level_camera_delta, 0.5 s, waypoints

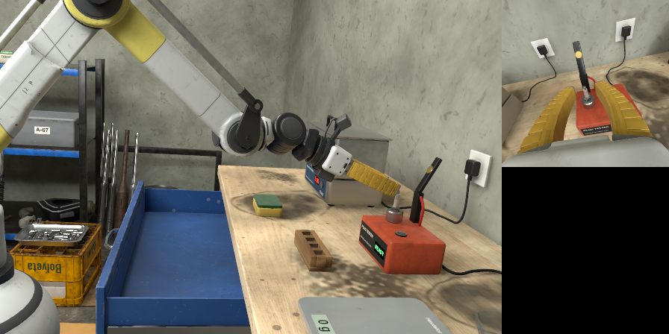R 318 246 946, 92 38 10, 11 0 -99, 41. Camera 1297, 2 23 97, 100 -8 0

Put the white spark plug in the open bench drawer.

R491527499500500495499
